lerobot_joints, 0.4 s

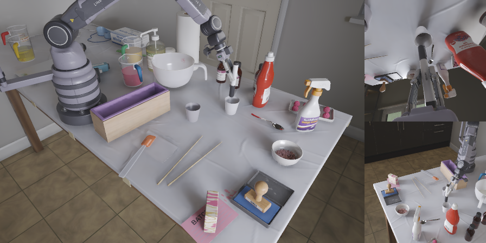R joints -61 54 82 -48 25 81, 353 502 180, 49 22 -85, -36 93 3, 17. Camera 983 -146 633, -66 44 -61, 55 83 0
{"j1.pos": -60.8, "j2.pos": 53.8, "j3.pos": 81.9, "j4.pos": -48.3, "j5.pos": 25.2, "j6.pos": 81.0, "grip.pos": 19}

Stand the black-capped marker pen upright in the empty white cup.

{"j1.pos": -62.5, "j2.pos": 55.7, "j3.pos": 80.0, "j4.pos": -49.6, "j5.pos": 26.3, "j6.pos": 81.8, "grip.pos": 1}
